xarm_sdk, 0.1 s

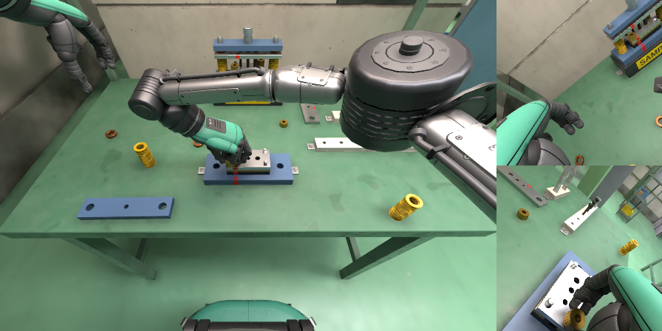R 461 45 78, 1 -4 -100, 11 -99 4, 20, tips 15 29 124, 23 64 126, 5 65 126, -10 43 56, -22 42 51. L 517 287 260, -1 0 -100, -100 0 1, 71, tips 15 -4 124, 24 -89 125, 6 -89 125, -10 -40 66, -21 -39 59. Base. Head 0 44. Camera 138 0 460, 62 0 -79, 0 -100 0
right.set_servo_cartesian([460.7, 44.9, 77.7, 177.7, -0.3, 6.1])
right.set_gripper_position(178)
right.move_thumb(15.2, 29.3, 124.2)
right.move_index(23.3, 64.0, 125.7)
right.move_middle(4.7, 64.9, 125.6)
right.move_ring(-9.9, 43.0, 56.1)
right.move_little(-22.0, 41.6, 50.7)
left.set_servo_cartesian([516.7, 286.9, 260.4, 179.3, 0.3, -89.9])
left.set_gripper_position(625)
left.move_thumb(15.2, -3.7, 124.3)
left.move_index(23.6, -89.3, 125.3)
left.move_middle(5.9, -89.3, 125.4)
left.move_ring(-10.2, -40.5, 66.0)
left.move_little(-21.1, -39.3, 59.2)
base.move(0.0, 0.0, 0.0)
head.move(0.1, 44.2)

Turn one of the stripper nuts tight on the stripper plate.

right.set_servo_cartesian([460.2, 45.8, 78.2, 177.9, 0.3, 32.2])
right.set_gripper_position(197)
right.move_thumb(15.4, 27.4, 124.2)
right.move_index(23.2, 65.4, 125.7)
right.move_middle(4.7, 65.7, 125.6)
right.move_ring(-10.0, 42.8, 56.0)
right.move_little(-21.7, 41.5, 50.7)
left.set_servo_cartesian([517.1, 286.9, 259.8, 179.3, 0.3, -89.9])
left.set_gripper_position(624)
left.move_thumb(15.2, -4.0, 124.3)
left.move_index(23.6, -89.4, 125.2)
left.move_middle(5.9, -89.5, 125.4)
left.move_little(-21.5, -39.3, 58.6)
base.move(-0.1, -0.1, 0.0)
